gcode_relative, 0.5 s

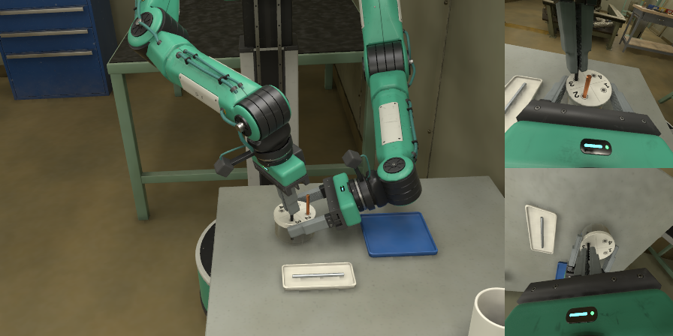R 706 20 85, -13 21 -97, -87 -50 0, 5. L 680 25 41, 0 -94 -34, -100 0 0, 79. Camera 1538 -22 668, -86 -3 -51, 0 100 -5

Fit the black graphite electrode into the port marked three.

T1 G91 G1 X0.6 Y-0.3 Z-2.6 A0.0 B0.0 C0.0 S20.5
T2 G91 G1 X0.0 Y0.0 Z0.0 A0.0 B0.0 C0.0 S71.1
